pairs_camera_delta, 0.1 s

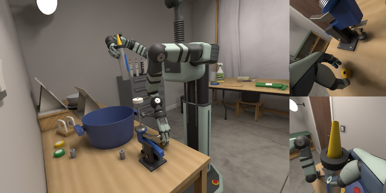R -143 -257 880, 75 63 -18, -43 27 -86, 46, tips 13 9 104, 17 68 105, 3 68 106, -11 64 102. L 94 227 732, 11 96 24, -23 -21 95, 42, tips 12 -12 105, 20 -66 105, 5 -67 105, -8 -34 56. Base. Camera 433, -10 -97 -24

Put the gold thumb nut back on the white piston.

R: position x=+0 y=-1 z=+0 grip=-15 thumb thumb_x=+1 thumb_y=+23 thumb_z=-4 index index_x=+0 index_y=-11 index_z=-1 middle middle_x=+0 middle_y=-8 middle_z=-2 ring ring_x=+0 ring_y=-4 ring_z=-1 | L: position x=+2 y=+8 z=+2 rotation rx=+0.0 ry=+0.0 rz=+0.1 grip=+1 thumb thumb_x=+0 thumb_y=+0 thumb_z=+0 index index_x=+0 index_y=+0 index_z=+0 middle middle_x=+0 middle_y=+0 middle_z=+0 ring ring_x=+0 ring_y=+0 ring_z=+0 | base forward=+0 left=+0 turn_left=+0.0
